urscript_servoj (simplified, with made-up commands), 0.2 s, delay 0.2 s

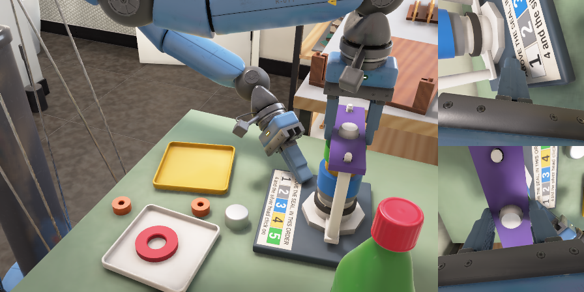R joints -11 48 50 0 -98 -80, 681 -96 1042, 0 0 -100, -100 -2 0, 51. L joints -14 14 58 54 -30 24, 617 -16 876, 61 -57 -54, -39 37 -84, 0. Torso joints 806. Base. Camera 644 -693 1418, -23 78 -58, 96 28 -1
right: servoj([-0.1965, 0.8422, 0.8683, -0.0011, -1.7093, -1.3933])
right: rq_move(118)
left: servoj([-0.2528, 0.2479, 1.0142, 0.9404, -0.5225, 0.4118])
left: rq_move(255)
set_torso([0.806])
set_base([0.000, 0.000, 0.0000])

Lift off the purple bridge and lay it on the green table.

right: servoj([-0.1665, 0.9182, 0.8562, 0.0088, -1.7749, -1.3865])
right: rq_move(131)
left: servoj([-0.2571, 0.2691, 0.9597, 0.9383, -0.5116, 0.4036])
